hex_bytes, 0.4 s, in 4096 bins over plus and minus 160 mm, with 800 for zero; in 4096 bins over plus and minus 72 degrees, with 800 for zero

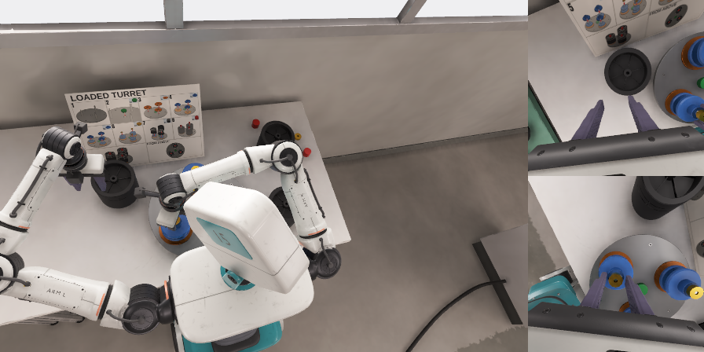R -71 1043 316, 0 100 -1, 24 1 97, 44. L -322 992 389, -1 100 0, 100 1 8, 57. Base. Camera 1196, 19 89 42, 98 -20 0

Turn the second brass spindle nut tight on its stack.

8007FF8007F68037FFDA48008008008008008008DE800800800
